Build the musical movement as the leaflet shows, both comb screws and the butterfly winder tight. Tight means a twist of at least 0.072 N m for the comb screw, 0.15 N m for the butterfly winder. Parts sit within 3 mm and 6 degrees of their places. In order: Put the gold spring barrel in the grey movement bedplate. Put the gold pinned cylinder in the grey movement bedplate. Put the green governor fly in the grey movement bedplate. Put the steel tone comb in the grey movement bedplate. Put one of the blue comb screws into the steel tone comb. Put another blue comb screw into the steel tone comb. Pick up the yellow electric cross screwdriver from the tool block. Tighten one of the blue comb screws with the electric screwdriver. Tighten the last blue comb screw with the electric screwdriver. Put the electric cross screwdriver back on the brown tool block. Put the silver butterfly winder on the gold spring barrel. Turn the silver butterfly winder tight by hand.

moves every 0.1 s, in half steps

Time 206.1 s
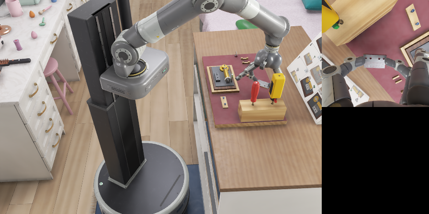C543 R602734538493599492420499560050t500461662i530611669m500535664r470604672e530614512

R468464523500518500500t500508497m500489496r500494503
R448470537500528500500m500488496r500495503
R429478551500540500500i500503498r500495502
R416488562500548500500
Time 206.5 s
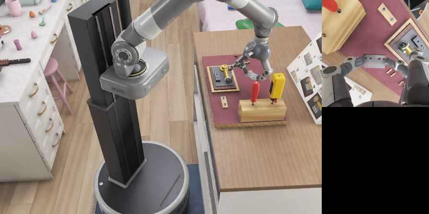C543 R589727548492600494438500579050t500461662i530604673m500535664r470597675e523605516

R409498565500550502500
R407502565500552502500i500503498r500499501
R407502565500552502500
R407502567500552502500
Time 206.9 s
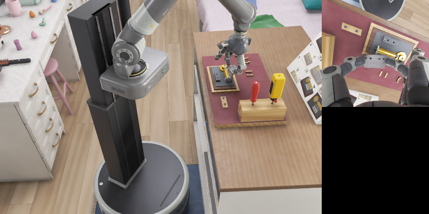C543 R568727563490600498475500597050t500461662i530605672m500535664r470596676e513596523

R414510562500548502500
R441536542500534502500
R468560523501518504500
R487560509
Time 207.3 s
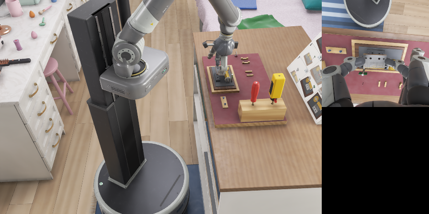C543 R556736571488599499497500600050t500461662i530605672m500535664r470595676e512595529

R498542502502502500500
R498522498
hold
hold
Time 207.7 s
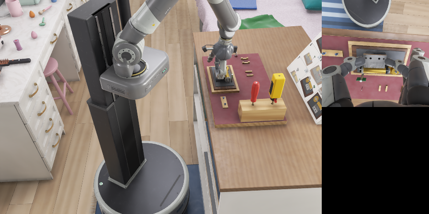C543 R556740571489599500497499600050t500461662i530605672m500535664r470595676e516597530

hold
R500506502500502492500
R498510502501502485500
R496512503500502488500
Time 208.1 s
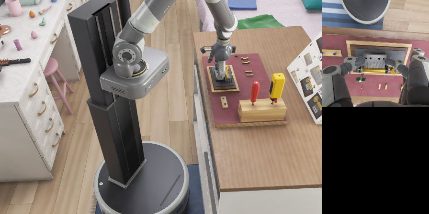C543 R556741571495600501498499600050t500461662i530605672m500535664r470595676e514596531

R500514500
R502514500
R500512498
R500508498
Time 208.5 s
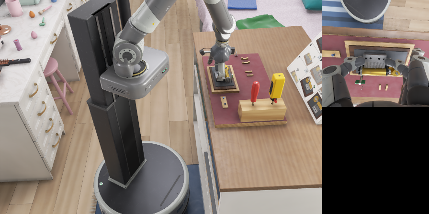C543 R556744571497600500499499600050t500461662i530605672m500535664r470595676e515596533

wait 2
R500504500t500504498i500501499m500494498
Rt500500501i500501500m500499500
Rt500498503m500501503
Rt500497504i500502499m500503505
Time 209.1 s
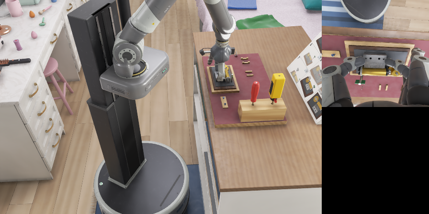C543 R556744571497600500499500600051t500461663i530604672m500535665r470595676e515596533

Rt500498504
Rt500498503i500501500r500502499
R500500500i500501500
R500488500m500500501
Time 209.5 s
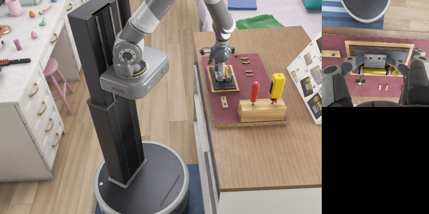C543 R556743571497600500499500600058t500457668i530606672m500539669r470597676e515596533

R499474496500496500500t500501499
R500466480502482500500t500500499i500507495m500500499r500510495
R502470459502464500500t500502497i500519485m500498494r500528481
R505490432502444498500t500511491m500490491
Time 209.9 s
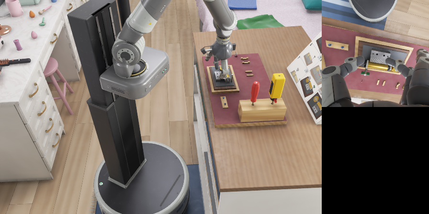C543 R557736565498600501478499598054t500459666i530618663m500537666r470615665e509592527

R505512413502428498500m500490492
R506522405500420498500m500491496r500506495
R506524407500420498500t500504497i500501499m500491498
R504522420500430498500t500503500m500493500
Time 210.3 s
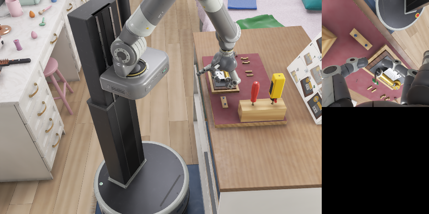C543 R558740544499600500426499568032t500470657i530625657m500524660r470625656e509594513

R505522434500444498500t500503501m500495500
R504524460500466498500t500503501m500495500
R500528482498486498500t500506500
R499518496498496498500t500505500
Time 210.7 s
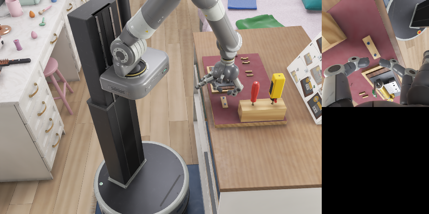C543 R558745536500600500413500549022t500474658i530625657m500519660r470625656e510597506

Rt500505500
R500502498t500504500
Rt500499500
Rt500501498i500498502m500495498r500498502
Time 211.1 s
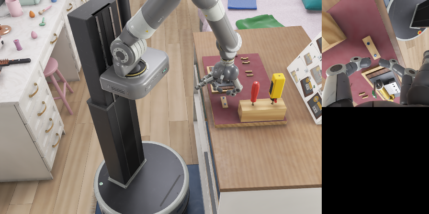C543 R559745536500600500413500549018t500477658i530624657m500518660r470625657e510597507

Rt500503500i500501500m500499500r500500501
R500502502t500503499i500499501m500497499r500499501
Rt500502500i500500499m500502501r500500499
Rt500501500i500501499
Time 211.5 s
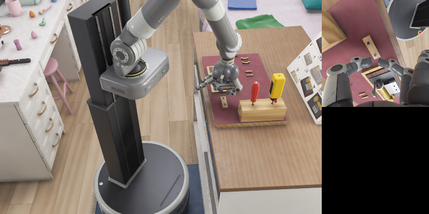C543 R559745537500600500413500549014t500479657i530621660m500516659r470622660e511597507

Ri500503497r500503497
Ri500503497
R500504500i500504496
R500510500i500503497
R498518500r500505496
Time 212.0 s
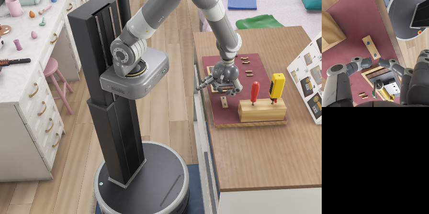C543 R559746537500600500413500549015t500480658i530621661m500518660r470622660e511597507

R498524500
R498528500i500503497r500502498
R498526500
R500520500
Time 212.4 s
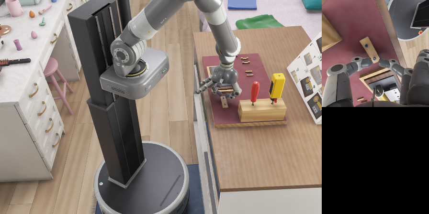C543 R558751537500600500413500549015t500480658i530619662m500518660r470625657e515600507

R500512500500500500500i500503497
hold
Ri500503497
Rt500504500i500507494m500496500
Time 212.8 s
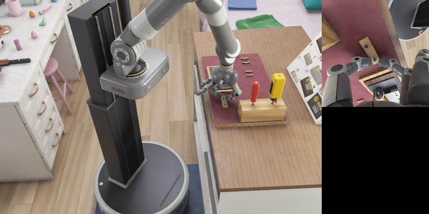C543 R558752537500600500413500549015t500480658i530617663m500518660r470625657e516601507

Rt500505500m500495500
hold
Rt500504500m500495500
Rt500504500m500495500
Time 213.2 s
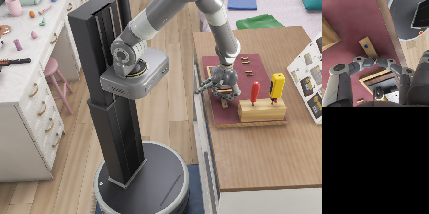C543 R558752537500600500413500549004t500485658i530624657m500512660r470625657e516601507

Rm500495500
Rt500504500m500496500
Rt500500499i500499500m500498498r500498501
Rt500502498i500496504m500496497r500493506
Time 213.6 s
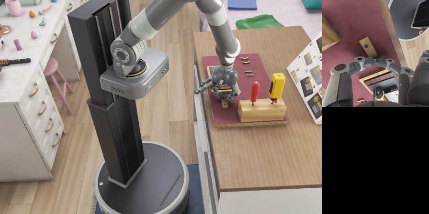C543 R558752537500600500413500549001t500486658i530622659m500510660r470623658e516600507

Ri500493506r500493506
Rt500503498i500494505m500495498r500492506
Ri500494504r500492506
Ri500495503r500492506
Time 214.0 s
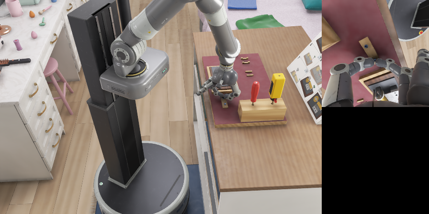C543 R558752537500600500413500549001t500485658i530614666m500510660r470614666e516601507

R500500500i500496503r500492505
R500486500i500493505r500492505
R497472505500504500500
R482470522500518500500i500497502r500496503
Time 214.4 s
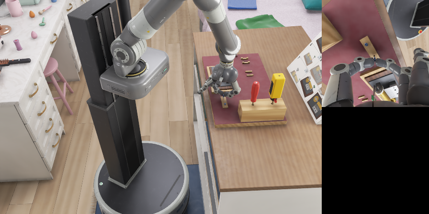C543 R558748538500600500415500552001t500485658i530608670m500510660r470605671e513598507

R468474543500534500500
R456476568500554500500
R454476589500572502500
R480474602500580502500i500499500r500500499
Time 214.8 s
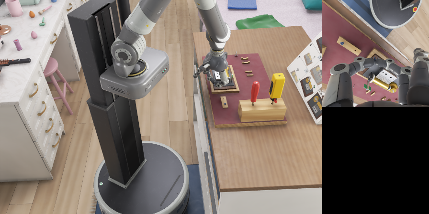C543 R549741554500600500448500585001t500485658i530608670m500510660r470603673e507592519

R509472606500582500500
R529476594500574500500
R536484577502558502500i500496502r500499500
R525506546502534502500
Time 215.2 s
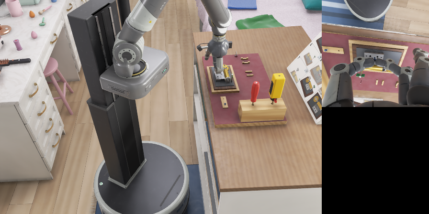C543 R555737573500600500496500600001t500485658i530605671m500510660r470603672e508591532

R512526518500514500500
R505522503
hold
hold
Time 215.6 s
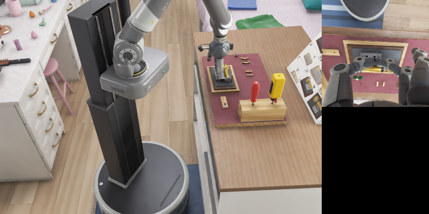C543 R556740574500600499499501600001t500485658i530603672m500510660r470602672e511594535

hold
R500508500505500503500
R500512500509500506500
R502512498
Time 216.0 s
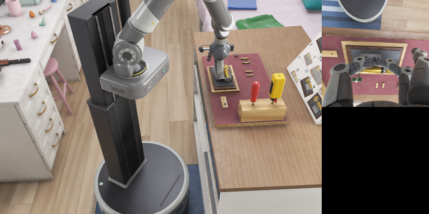C543 R556741574497600503499497600001t500485658i530603672m500510660r470602672e513595532

R502512498
R498510500
R500510500
hold
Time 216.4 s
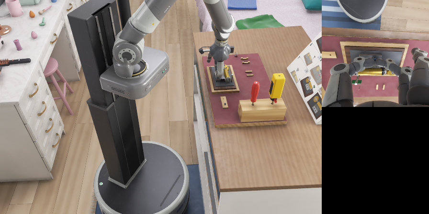C543 R556743574497600504499496600001t500486658i530603672m500510661r470602672e515596532

R500504500
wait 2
Ri500501500r500502499
Rt500502499i500501499m500497498
Rt500501500i500500499m500499500r500501500
Rt500499500i500499500m500501500r500499501
Rt500498500m500502500
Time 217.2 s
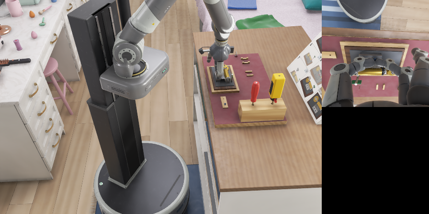C543 R556743574497600504499496600001t500485658i530603672m500510661r470603672e515596532

Rt500496500m500504500
Rt500494500i500509495m500508500r500509495
Rt500496500i500515491r500515490
Ri500516489r500516489
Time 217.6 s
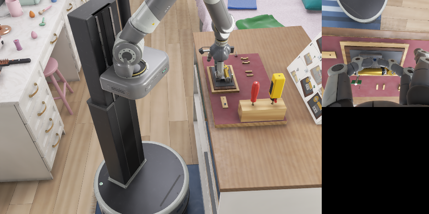C543 R556743574497600504499496600013t500481658i530611667m500517661r470610668e515596532

Ri500511491r500513490
Ri500507494r500508493
Ri500505496m500500499r500505496
hold
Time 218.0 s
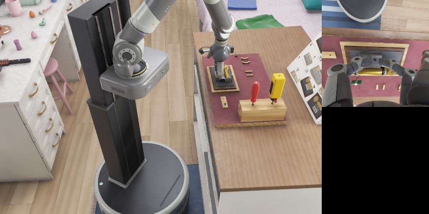C543 R556743574497600504499496600015t500480658i530624657m500518660r470624657e515596532

Rr500502499
hold
hold
R500486500
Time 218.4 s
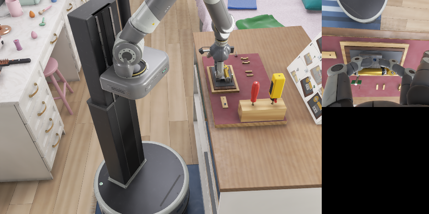C543 R556743574497600504499496600015t500480658i530625657m500518660r470625657e515596532

R501472494500504500500
R502474471500522500500
R503484442498542500500
R506492417496558501500
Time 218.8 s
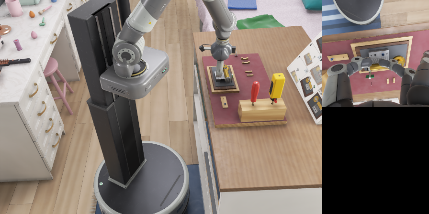C543 R556737565498600503522497597015t500480658i530625657m500518660r470625657e509592529

R507498401496570501500
R507502393496576501500
R509504390496578501500
R505504393498576500500
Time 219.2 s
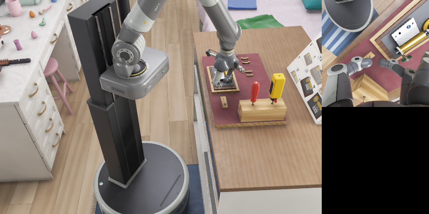C543 R558737541499600502573500568015t500480658i530625657m500518660r470625657e504589524

R506504399498572498500
R506518419496556499500
R504534446496538499500
R503540475498518498500
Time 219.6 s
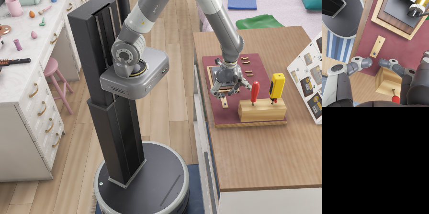C543 R559742525500600500594500535015t500480658i530625657m500518660r470625657e505590520

R501536494500504500500
R500520500
hold
hold
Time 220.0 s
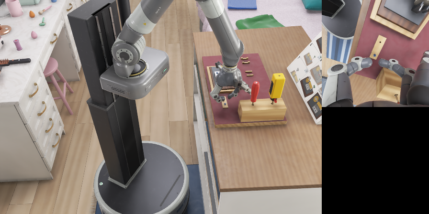C543 R559745525500600501594500535015t500480658i530625657m500518660r470625657e509593520

hold
R500520500498500500500
R500538502
R500536502
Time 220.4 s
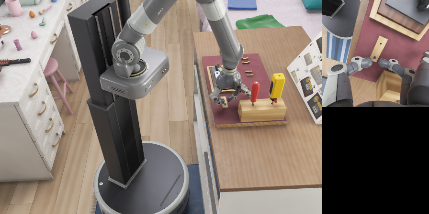C543 R559750526500600500594500535015t500480658i530625657m500518660r470625657e512595520

R498526500
hold
R500506500
hold
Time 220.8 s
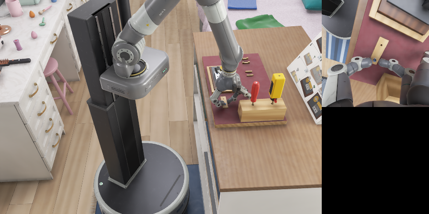C543 R559752526500600500594500535015t500480658i530625657m500518660r470625657e515597521

R500502500t500504500m500496500
Rt500505500m500495500
Rt500505500
Rt500504500m500495500
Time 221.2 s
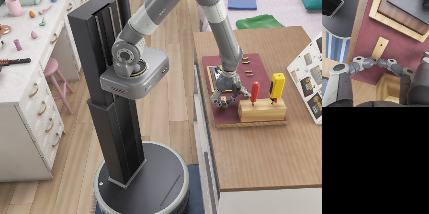C543 R559752526500600500594500535006t500484658i530625657m500514660r470625657e515597521

Rt500504500m500495500
Rt500504500m500495500
Rt500504500m500495500
Rt500500498m500498498r500499501
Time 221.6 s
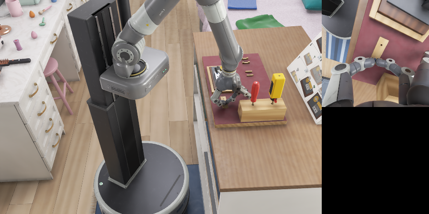C543 R559752526500600500594500535001t500487659i530625657m500511661r470625657e515597521

Rt500501498i500496504m500496497r500495504
Ri500493506r500492506
Rt500504499i500491507m500495498r500492506
Ri500493505r500492506
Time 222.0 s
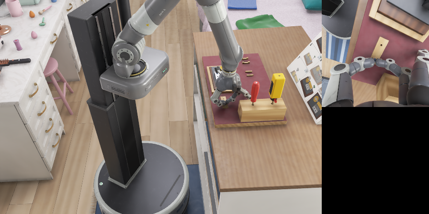C543 R559752526500600500594500535001t500486658i530614666m500510660r470616664e515597521

Ri500497502r500492505
R500500500t500503498i500501499r500492505
R500488500r500492505
R500474500
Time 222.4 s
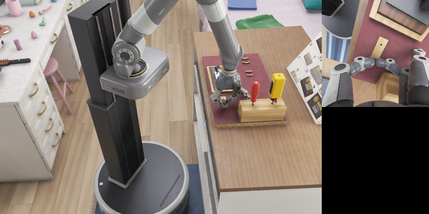C543 R559750526500600500594500535001t500486658i530608670m500510661r470607670e513596521

R500464500i500504497r500495503
R500460502
R503458505500498500500
R504458509500494500500
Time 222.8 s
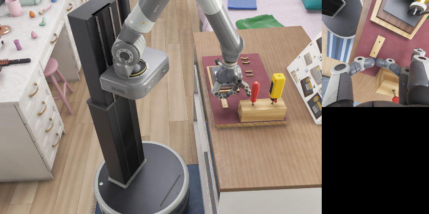C543 R559740526500600500593500536001t500486658i530608670m500510660r470603672e506591521

R510460518500492500500
R514466530500486500500
R525476552500476502500
R531486575500468502500
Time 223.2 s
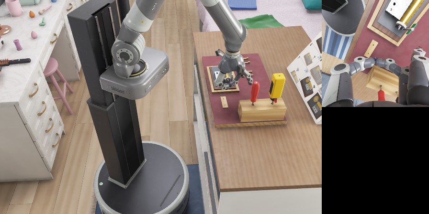C543 R564733536500600500587500550001t500486658i530608670m500510660r470603672e502588523

R525496593500458500500
R506502603500452500500
R478502602500452500500
R456504594500456500500
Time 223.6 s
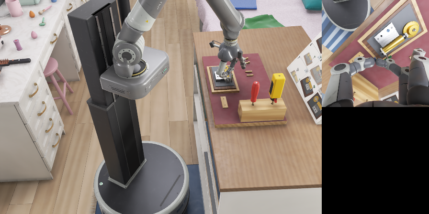C543 R562733558500600499564501577001t500486658i530608670m500510660r470603672e505590530

R452516577502462500500
R462526556502472500500
R480534531500486500500
R492534510
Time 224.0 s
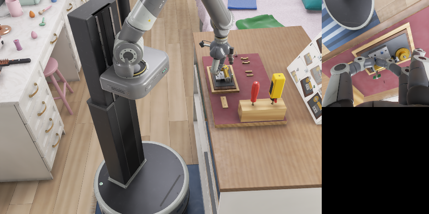C543 R555738569500600499549501587001t500486658i530608670m500510660r470603672e507591535

R498522500502500500500
hold
hold
hold
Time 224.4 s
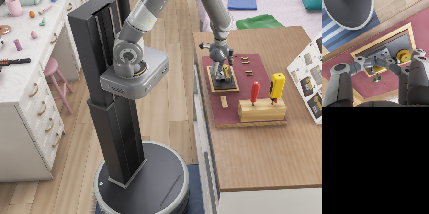C543 R555740568500600500549500587001t500486658i530608670m500510660r470603672e508592535

R502508500502500502500
R502512500
R502512500502500502500
R500512500
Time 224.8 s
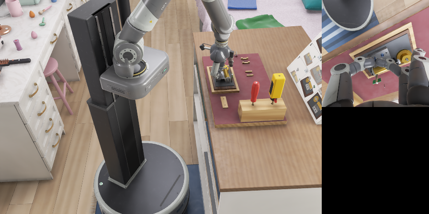C543 R556742568499600502549499587001t500486658i530608670m500510660r470603672e510593534

R498512500
R498510500
R500506500
hold
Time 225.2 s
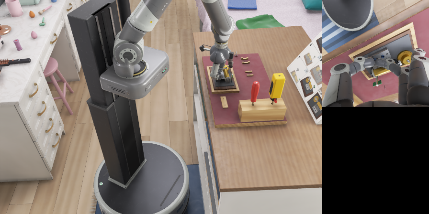C543 R556743568499600502549499587001t500486659i530608670m500510660r470603672e511594534

R500502500
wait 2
Ri500506496m500496498r500502499
Rt500502499i500505497m500497499
Rt500501500i500501499m500499500r500501500
Rt500499500i500497502m500501500r500499501
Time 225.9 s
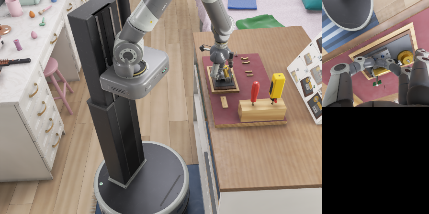C543 R556743568499600502549499587001t500486659i530610669m500510661r470605671e511594534

Rt500498500m500502500r500498501
Rt500496500m500504500
Rt500494500i500506496m500508500r500508495
Rt500495499i500511492r500515490
Rt500497499i500512490r500516489
